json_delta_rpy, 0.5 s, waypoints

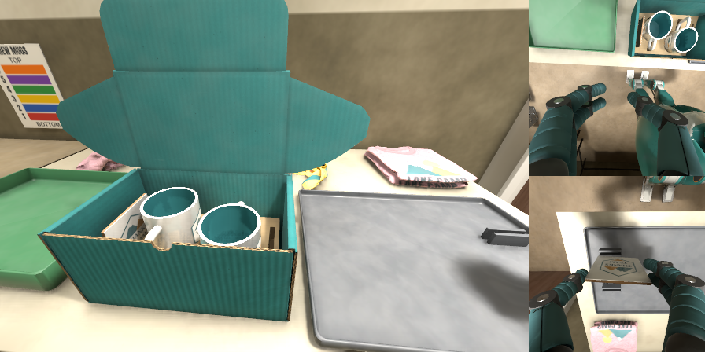R 372 -373 146, 1 0 -100, -6 100 0, 81, tips 0 -49 146, 12 45 147, -12 53 147. L 288 309 348, 1 0 -100, 1 -100 0, 29, tips 0 24 145, 12 -23 146, -12 -23 146. Base. Head 6 29. Camera 198 9 279, 87 9 -48, 10 -100 0

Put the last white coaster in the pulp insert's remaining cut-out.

{"right": {"position": {"x": 11.4, "y": 114.0, "z": 44.2}, "rotation": {"roll": 0.1, "pitch": 0.7, "yaw": -24.8}, "grip": 0.52, "thumb": {"thumb_x": 0.0, "thumb_y": 4.3, "thumb_z": 0.2}, "index": {"index_x": 0.0, "index_y": 0.4, "index_z": 0.0}, "middle": {"middle_x": 0.0, "middle_y": -6.9, "middle_z": 0.3}}, "left": {"position": {"x": 53.7, "y": -10.4, "z": 3.2}, "rotation": {"roll": 0.0, "pitch": 15.1, "yaw": 20.5}, "grip": 0.24, "thumb": {"thumb_x": 0.0, "thumb_y": 0.3, "thumb_z": 0.1}, "index": {"index_x": 0.0, "index_y": -0.1, "index_z": -0.2}, "middle": {"middle_x": 0.0, "middle_y": -0.1, "middle_z": -0.2}}, "base": {"forward": 0.0, "left": 0.1, "turn_left": 0.0}}
